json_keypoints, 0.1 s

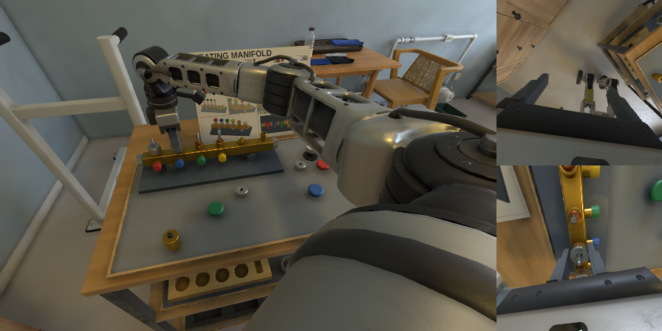R 564 -265 909, 0 0 -100, -89 46 0, 31. L 364 275 1073, 0 0 -100, 0 -100 0, 110. Base. Head -47 43. Camera 97 -60 1269, 50 -53 -69, -73 -69 0
{"right": {"points": [564.0, -264.5, 1028.9, 586.6, -276.5, 908.9, 541.0, -252.5, 909.0]}, "left": {"points": [364.2, 275.3, 1193.0, 364.3, 210.2, 1073.0, 364.2, 340.2, 1073.0]}, "base": [0.0, 0.0, 0.000], "head": [-0.814, 0.756]}

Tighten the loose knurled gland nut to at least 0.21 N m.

{"right": {"points": [563.9, -264.6, 1029.1, 576.3, -283.5, 909.1, 551.3, -245.5, 909.2]}}
